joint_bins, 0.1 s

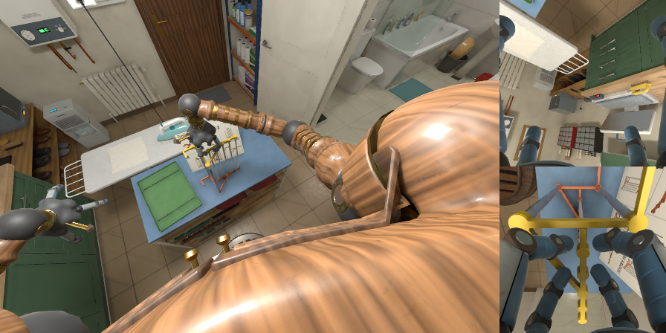R joints 29 51 -78 102 51 -106 97, 635 -30 405, 3 -1 -100, 82 -57 3, 39, tips 0 -30 179, 31 0 180, 0 29 179, -37 1 180. L joints 102 74 -111 132 30 -75 43, 528 560 447, 46 33 -82, -88 3 -48, 195, tips 0 110 179, 110 0 179, 0 -110 179, -110 0 179. Torso joints 751. Base. Camera 96 -23 1117, 43 -20 -88, -42 -91 0

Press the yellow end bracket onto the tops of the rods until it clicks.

133 128 126 135 129 135 129 88 128 124 128 132 128 128 128 133 128 126 127 128 128 128 128 128 128 128 128 255 128 128 128 128 128 128 128 128 128 128 128 128 129 128 128 128
